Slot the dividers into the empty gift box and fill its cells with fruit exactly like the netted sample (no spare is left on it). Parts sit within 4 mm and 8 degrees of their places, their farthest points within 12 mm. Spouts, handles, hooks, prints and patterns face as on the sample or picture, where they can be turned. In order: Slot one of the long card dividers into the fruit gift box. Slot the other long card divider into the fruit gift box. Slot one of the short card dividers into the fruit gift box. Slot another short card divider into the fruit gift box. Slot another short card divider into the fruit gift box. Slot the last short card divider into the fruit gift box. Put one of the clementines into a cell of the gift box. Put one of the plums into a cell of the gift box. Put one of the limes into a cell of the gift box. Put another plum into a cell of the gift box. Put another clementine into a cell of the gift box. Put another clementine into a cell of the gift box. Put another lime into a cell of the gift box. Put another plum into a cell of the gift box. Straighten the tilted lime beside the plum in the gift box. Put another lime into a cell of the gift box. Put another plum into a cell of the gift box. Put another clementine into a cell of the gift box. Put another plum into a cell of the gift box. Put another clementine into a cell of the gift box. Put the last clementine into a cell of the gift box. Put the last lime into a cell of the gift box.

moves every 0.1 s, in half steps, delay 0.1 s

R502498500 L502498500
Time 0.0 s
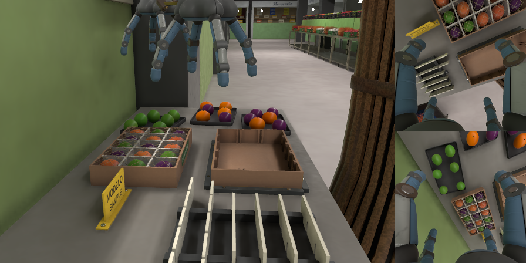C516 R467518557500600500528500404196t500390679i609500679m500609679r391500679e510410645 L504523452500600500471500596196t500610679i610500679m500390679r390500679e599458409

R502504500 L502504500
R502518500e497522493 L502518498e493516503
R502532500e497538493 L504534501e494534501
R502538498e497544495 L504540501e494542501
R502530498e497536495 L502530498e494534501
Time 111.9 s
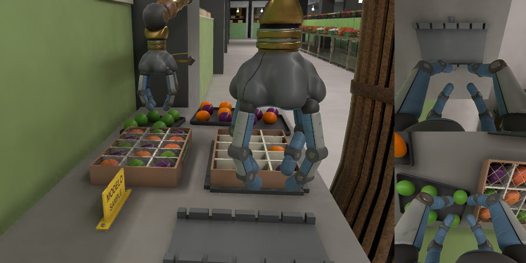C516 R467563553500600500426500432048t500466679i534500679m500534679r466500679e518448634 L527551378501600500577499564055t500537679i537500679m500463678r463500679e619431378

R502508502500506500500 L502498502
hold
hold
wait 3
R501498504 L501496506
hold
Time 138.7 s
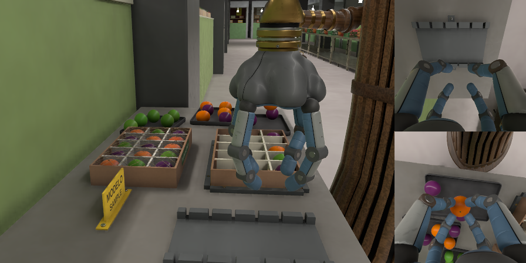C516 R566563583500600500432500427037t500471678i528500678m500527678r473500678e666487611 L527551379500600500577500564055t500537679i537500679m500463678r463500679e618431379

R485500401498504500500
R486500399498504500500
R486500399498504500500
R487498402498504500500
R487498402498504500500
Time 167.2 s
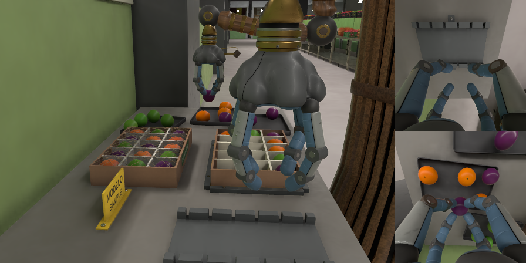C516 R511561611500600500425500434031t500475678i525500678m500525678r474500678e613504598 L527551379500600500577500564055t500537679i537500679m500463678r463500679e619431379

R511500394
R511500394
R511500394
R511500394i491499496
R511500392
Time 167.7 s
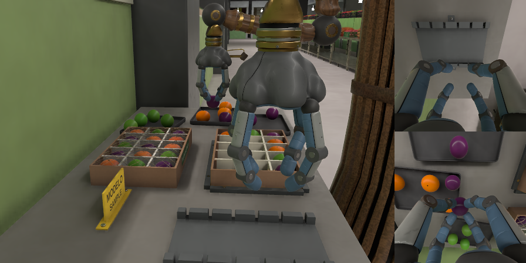C516 R514561581500600501424501434031t500475678i525500678m500525678r474500678e616504597 L527551379500600500577500564055t500537679i537500679m500463678r463500679e619431379

R511498392
R511498394498502500500
R511498394
R511498394
R511498394
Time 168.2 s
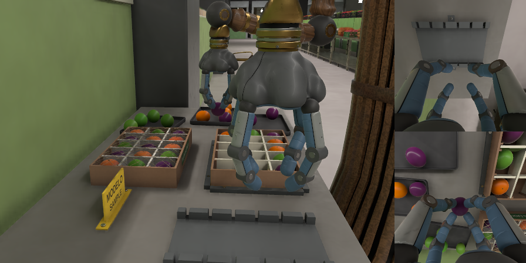C516 R517562551500600501424501435031t500474678i525500678m500525678r474500678e610504595 L527551379501600500577500564055t500537679i537500679m500463678r463500679e619431378

R511498394
R511498394
R511498394
R511500396496502499500
R509502404
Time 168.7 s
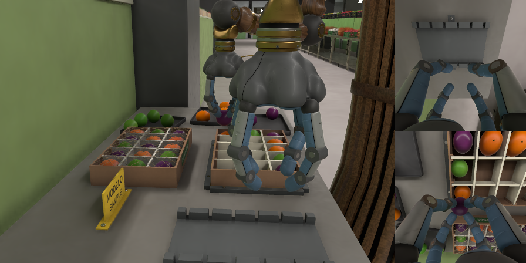C516 R520562522500600502424501435031t500474678i525500678m500525678r474500678e598504589 L527551379501600500577500564055t500537679i537500679m500463678r463500679e619430378

R507510436
R504518468498500502500
R502516492
R500504500t500508496r510501495
Rt500507497i493499497m499492496r508501496
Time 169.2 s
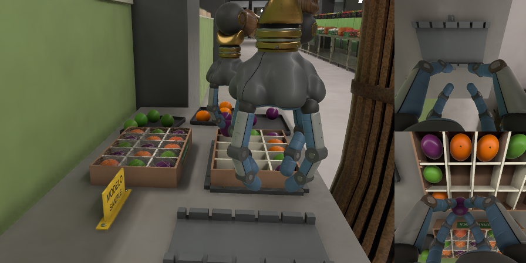C516 R521565506500600501423501436031t500474678i525500678m500525678r474500678e590502584 L527551378500600500577500564055t500537679i537500679m500463678r463500679e619430378

Rt500505497i495499498m499494497r506501497
R501500504r506500497
R501512504
R499526504t500505498m500493497
R501534504
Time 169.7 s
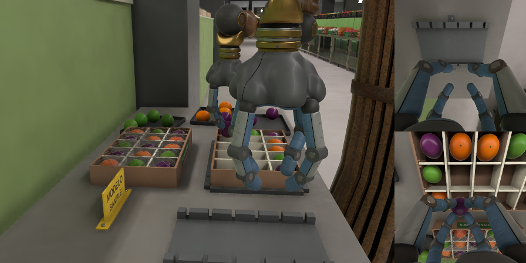C516 R521566506500600500423500436031t500474678i526500678m500525678r474500678e591502584 L527551378500600500577500564055t500537679i537500679m500463678r463500679e619430378

R501532504
R502522502t500507497i493499497m500491496r508500496
R502512502t500505497i494500497m500493497r507500497
Rt500502499i498500499m500498499r502500499
R502500502t500499500i501500500m500501500r499500500
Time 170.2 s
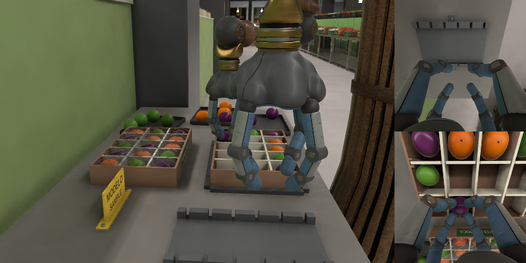C516 R521574506500600500423500436031t500474678i526500678m500525678r474500678e591502584 L527551379500600500577500564055t500537679i537500679m500463678r463500679e619430378

Rt500498500i501500500m500502500r498500500
Rt500498500i502500500m500502500r498500500
Rt500497500i503500500m500503500r497500500
Rm500503500
Ri503500500
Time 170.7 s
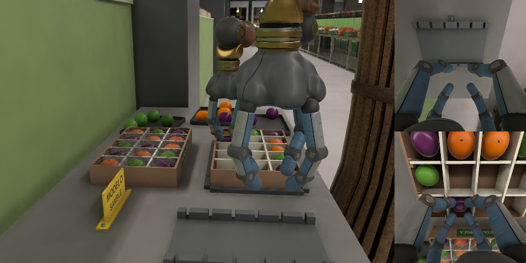C516 R521574506500600500423500436037t500472678i528500678m500528678r472500678e591502584 L527551379500600500577500564055t500537679i537500679m500463678r463500679e619430378

Rt500499501m500502501
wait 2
Rr499500500
hold
R502496502
hold
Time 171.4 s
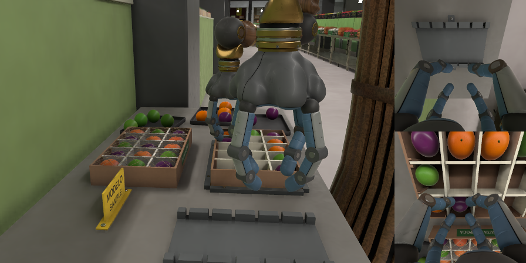C516 R521574506500600500423500436042t500470679i531500678m500531679r469500679e591502584 L527551379500600500577500564055t500537679i537500679m500463678r463500679e619430378

hold
Ri500500501
hold
R502496502
R502484502
R504468503t500501500i498500500m500498500r502500501
R512454511502508498500t500503499i495500498m500495498r503500499
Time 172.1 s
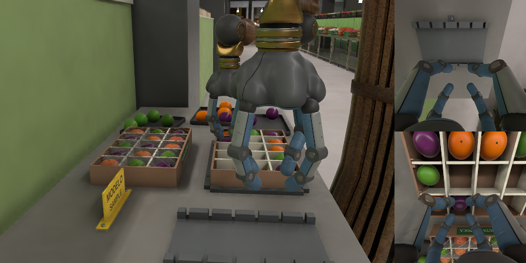C516 R521571506500600500423500436042t500470679i531500679m500531679r469500679e591502584 L527551379500600500577500564055t500537679i537500679m500463678r463500679e619430378

R522450521505518495500t500503500i497500500m500497500r502500500
R529470526507524493500t500501499i498500499m500498499r502500499
R533494529509526494500t500503499i495500498m500495498r506500498
R536506532509528494500t500504500i497500500m500497500r504500500
R536508532509528494500t500503501i497500501m500497501r503500501
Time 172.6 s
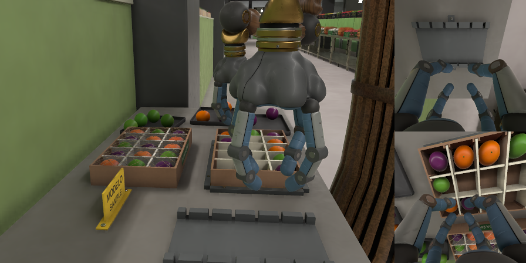C516 R528564512504600505413507452032t500473678i525500678m500525677r474500678e594503586 L527551379500600500577500564055t500537679i537500679m500463678r463500679e619430378

R536510532509528494500t500503501i498500502m500498502r502500502
R534510531511528494500t500504500i496500500m500496500r504500500
R534508531511528494500t500505500i495500500m500495500r505500500
R537508530511528496500t500503499i495500498m500495498r505500498
R535508529511528496500t500502500i498500500m500498500r502500500
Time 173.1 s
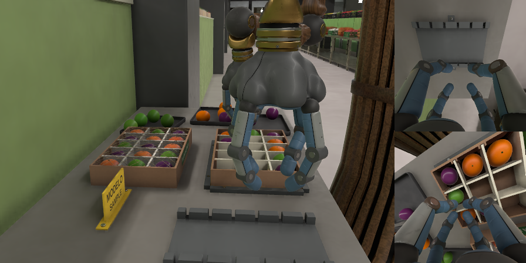C516 R537567520512599512404514478021t500480679i521500679m500521679r479500679e599504588 L527551379500600500577500564055t500537679i537500679m500463678r463500679e619430378

R533508529511526496500t500502500i498500500m500498500r502500500
R528514524509520498500t500503499i496500498m500496498r504500498
R519518518506514499500t500501500i498500500m500499500r501500500
R510516510504506499500i499500500m500499500r501500500
R505514505t500503498i496500498m500496498r504500498
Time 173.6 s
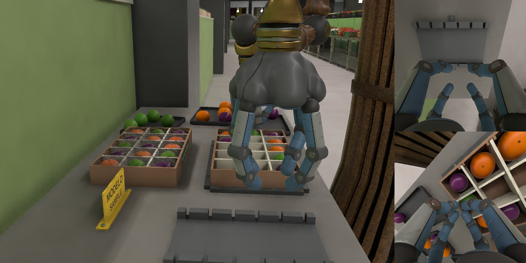C516 R544570526517597518402517498015t500482678i517500678m500517678r482500678e604504591 L527551379500600500577500564055t500537679i537500679m500463678r463500679e619430378

R502514502t500502501i499500501m500498501r502500501
R500514502500500500500t500502499i497500499m500498499r502500499
R496508497t500504498i494500497m500495497r505500497
R495506495t500507496i491501495m501491495r511500494
R491502492i492501496m501492496
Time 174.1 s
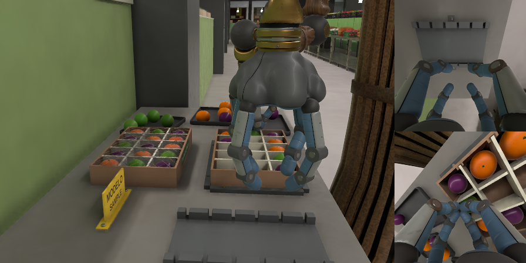C516 R544573526517597518402518498007t500486677i511499676m499512676r487500676e603504590 L527551379500600500577500564055t500537679i537500679m500463678r463500679e619430378

R492500490t500502499i497501499m501497499r503500499
R492500490t500499501i502501502m501502502r499500501
R491500492
R493498495t500498501i504501502m501504502r497501501
R496494497t500501500i501501501m501500500r501501500
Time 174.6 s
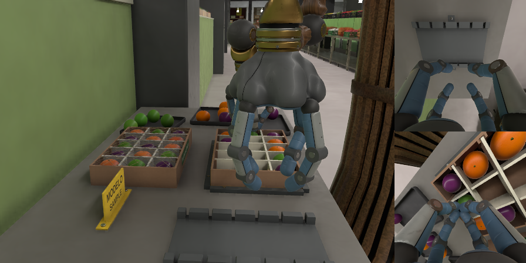C516 R541573523517597518402518498008t500486678i511499676m500513677r487499677e599504588 L527551379500600500577500564055t500537679i537500679m500463678r463500679e619430379

R498484500498500502500t500499501i505501503m500502502r498500502
R502476502495500503500t500499501i504500503r498500502
R505474505490500508500i503500502
R505476507485500515500
R507476507482500517500
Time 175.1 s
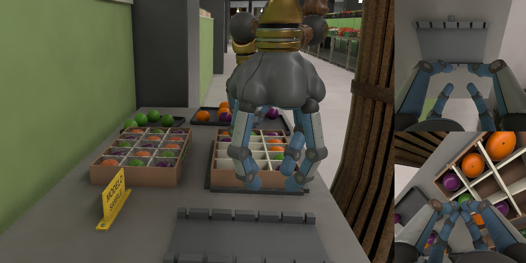C516 R541568522513598513401513497012t500485679i516500679m500516679r485500679e602504590 L527551379501600500577500564055t500537679i537500679m500463678r463500679e619430378

R508476510482500517500
R507482507485500515500
R503488505490500510500
R501494504
L500498502
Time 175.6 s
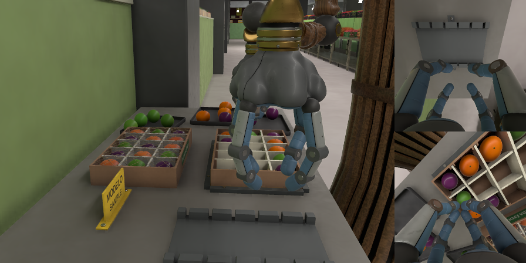C516 R542564523500600500400500497012t500485679i516500679m500516679r484500679e615504596 L527551379500600500577500564055t500537679i537500679m500463678r463500679e619430378

hold
hold
R489498512500496500500t500499500i501500500m500501500r499500500
R473500525500492502500t500497500i503500500m500503500r497500500
R450500545500488500500t500497500r497500500
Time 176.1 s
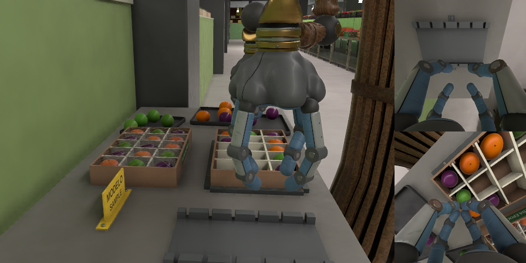C516 R540564525500600500400500494012t500484679i516500679m500516679r484500679e615504596 L527551379500600500577500564055t500537679i537500679m500463678r463500679e619430379

R431500560500482500500
R419500567500478500500t500497500i503500500m500504500r496500500
R416500571500478500500r497500500
R416498571500478500500t500495500i505500500m500505500r495500500
R418500571500476502500t500498500i503500500m500503500r497500500
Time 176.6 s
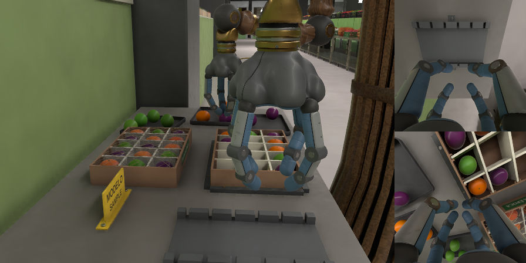C516 R519564541501600500403501476022t500479679i520500679m500520679r479500679e609504595 L527551379500600500577500564055t500537679i537500679m500463678r463500679e619430379

R419500569500476502500t500495500i505500500m500505500r495500500
R419500569502478500500t500497500i503500500m500503500r497500500
R416498571502478500500t500495500i505500500m500505500r495500500
R416498571500478502500t500498500i503500500m500503500r497500500
R416498571500478502500t500495500i505500500m500505500r495500500
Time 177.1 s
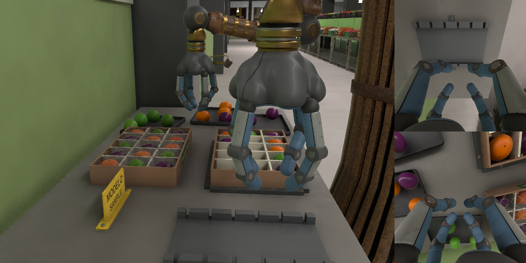C516 R496564560501600500410501456034t500473679i526500679m500526679r474500678e596504593 L527551379500600500577500564055t500537679i537500679m500463678r463500679e619430378

R419500569502478502500t500497500i503500500m500503500r497500500
R419500567502478502500t500495500i505500500m500505500r495500500
R426498565500480502500t500498500m500503500e431484509
R443498550500484502500t500497500i504500500m500504500r496500500e445486511
R464498536502490502500
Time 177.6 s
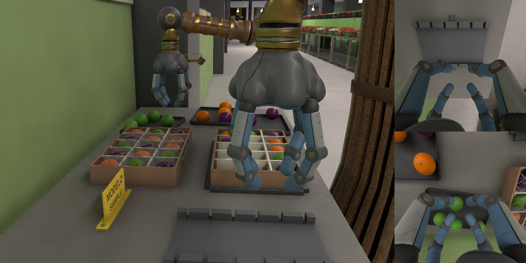C516 R474564577501600499421500439044t500468679i532500679m500532679r468500678e579500593 L527551378500600500577500564055t500537679i537500679m500463678r463500679e619430378

R485498515
hold
hold
R502500502500500500500
R502500502
